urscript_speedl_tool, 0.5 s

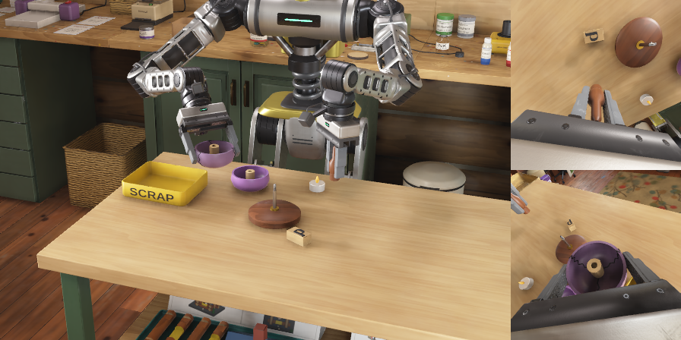R -94 688 1654, 32 64 -70, -91 0 -41, 95. L 172 673 1531, 0 100 0, -36 0 93, 25. Camera 815, 0 40 92, 100 0 0

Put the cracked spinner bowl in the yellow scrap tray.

speedl(in_tool([-0.130, 0.133, -0.124, -0.46, 0.01, 0.39]), a=5) # right
rq_move(50) # right
speedl(in_tool([0.000, 0.000, 0.000, 0.00, 0.00, 0.00]), a=5) # left
rq_move(212) # left
